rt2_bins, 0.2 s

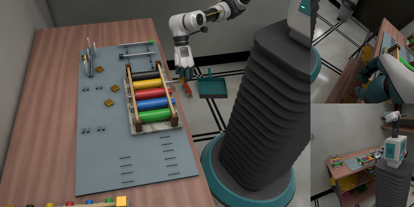R 334 -260 873, 0 0 -100, 34 94 0, 14, tips 15 32 124, 24 61 125, 6 61 125, -10 40 66, -21 39 60. Base. Camera 873 416 1621, -34 -59 -73, -86 50 -1

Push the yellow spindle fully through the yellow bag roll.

0 139 125 129 128 128 128 217 128 128 128 128 128 128 128 128 128 128 128 128 128 128 128 128 128 128
